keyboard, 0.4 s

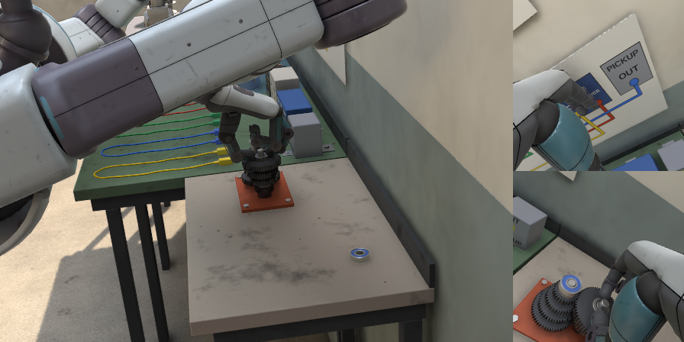R -37 482 1183, 5 100 5, 99 -6 14, 7, tips 25 40 133, 26 80 135, 9 56 78. L 37 228 1498, 0 100 0, -99 0 -16, 119, tips 21 13 152, 30 -130 154, 6 -130 154. Camera 563, -4 39 92, 100 9 0

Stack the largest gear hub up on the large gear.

R> r1 z3 thumb -1 -10 3 index -1 10 3
